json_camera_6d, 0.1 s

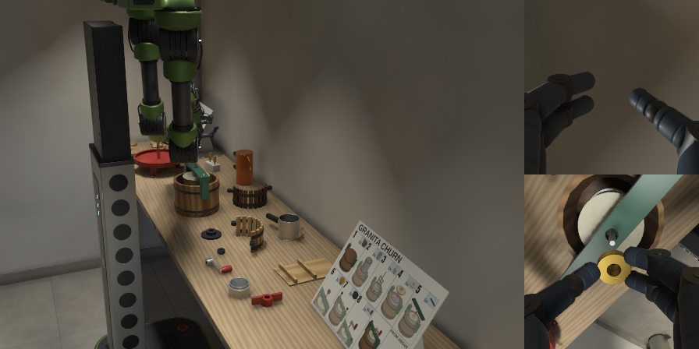R -277 -133 2265, -2 95 32, -36 29 -89, 20, tips 0 -18 144, 12 19 146, -12 18 146. L -229 -230 2512, 84 -36 -41, 54 60 59, 30, tips 0 24 145, 12 -22 146, -12 -23 146. Base. Camera 1753, 2 -94 -34
{"right": {"position": [-0.277, -0.133, 2.265], "rotation": [0.932, 0.138, -0.334, -0.361, 0.293, -0.885], "gripper": 0.020, "thumb": [0.000, -0.018, 0.144], "index": [0.012, 0.019, 0.146], "middle": [-0.012, 0.018, 0.146]}, "left": {"position": [-0.229, -0.230, 2.512], "rotation": [-0.037, 0.715, -0.698, 0.545, 0.601, 0.585], "gripper": 0.030, "thumb": [0.000, 0.024, 0.145], "index": [0.012, -0.022, 0.146], "middle": [-0.012, -0.023, 0.146]}, "base": [0.000, 0.000, 0.000]}

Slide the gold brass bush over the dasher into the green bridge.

{"right": {"position": [-0.278, -0.121, 2.270], "rotation": [0.932, 0.139, -0.335, -0.362, 0.292, -0.885], "gripper": 0.005, "thumb": [0.000, -0.008, 0.140], "index": [0.012, 0.011, 0.143], "middle": [-0.012, 0.009, 0.143]}, "left": {"position": [-0.229, -0.230, 2.512], "rotation": [-0.037, 0.715, -0.698, 0.545, 0.600, 0.586], "gripper": 0.030, "thumb": [0.000, 0.024, 0.145], "index": [0.012, -0.023, 0.146], "middle": [-0.012, -0.022, 0.146]}, "base": [0.000, 0.000, 0.000]}
